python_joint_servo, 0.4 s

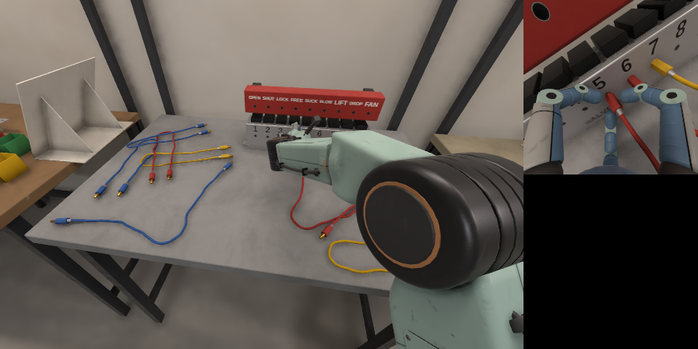R joints -25 27 82 -97 40 -104, 731 165 923, 88 -26 -39, -47 -47 -74, 30, tips 0 -22 132, 20 11 132, -21 12 133. Torso joints 66. Base. Camera 92 222 1318, 75 11 -66, 14 -99 0
arm.servo_j([-0.438, 0.476, 1.432, -1.691, 0.702, -1.822])
arm.gripper.move(0.030)
arm.move_thumb(0.000, -0.022, 0.132)
arm.move_index(0.020, 0.011, 0.132)
arm.move_middle(-0.021, 0.012, 0.133)
torso.move(0.066)
base.move(0.000, 0.000, 0.000)

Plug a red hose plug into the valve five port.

arm.servo_j([-0.441, 0.457, 1.481, -1.725, 0.709, -1.776])
arm.gripper.move(0.021)
arm.move_thumb(0.000, -0.018, 0.133)
arm.move_index(0.016, 0.010, 0.132)
arm.move_middle(-0.016, 0.009, 0.133)
